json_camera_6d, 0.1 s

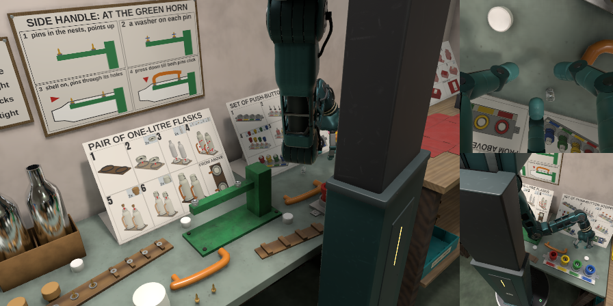R 342 -4 1230, 6 89 44, -89 25 -38, 44, tips 0 -30 152, 26 15 153, -26 15 152. Base. Camera 1391, -5 -90 -44
{"arm": {"position": [0.342, -0.004, 1.230], "rotation": [0.448, 0.373, -0.812, -0.892, 0.248, -0.378], "gripper": 0.044, "thumb": [0.000, -0.030, 0.152], "index": [0.026, 0.015, 0.153], "middle": [-0.026, 0.015, 0.152]}, "base": [0.000, 0.000, 0.000]}

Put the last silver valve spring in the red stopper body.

{"arm": {"position": [0.297, 0.002, 1.249], "rotation": [0.494, 0.356, -0.794, -0.868, 0.261, -0.423], "gripper": 0.044, "thumb": [0.000, -0.030, 0.152], "index": [0.026, 0.015, 0.153], "middle": [-0.026, 0.015, 0.152]}, "base": [0.000, 0.000, 0.000]}
